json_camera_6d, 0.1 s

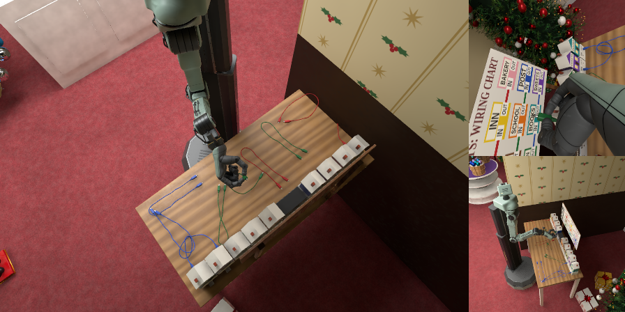R 44 85 1138, 91 41 -8, -38 88 28, 1, tips 21 41 129, 24 67 132, 8 54 75, -13 52 67. Base. Camera 1485, -4 -38 -92
{"arm": {"position": [0.044, 0.085, 1.138], "rotation": [-0.182, 0.223, -0.958, -0.375, 0.884, 0.278], "gripper": 0.001, "thumb": [0.021, 0.041, 0.129], "index": [0.024, 0.067, 0.132], "middle": [0.008, 0.054, 0.075], "ring": [-0.013, 0.052, 0.067]}, "base": [0.000, 0.000, 0.000]}

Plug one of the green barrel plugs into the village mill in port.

{"arm": {"position": [0.042, 0.115, 1.179], "rotation": [-0.060, 0.237, -0.970, -0.545, 0.806, 0.230], "gripper": 0.000, "thumb": [0.024, 0.058, 0.120], "index": [0.028, 0.050, 0.120], "middle": [0.008, 0.054, 0.076], "ring": [-0.013, 0.052, 0.067]}, "base": [0.000, 0.000, 0.000]}
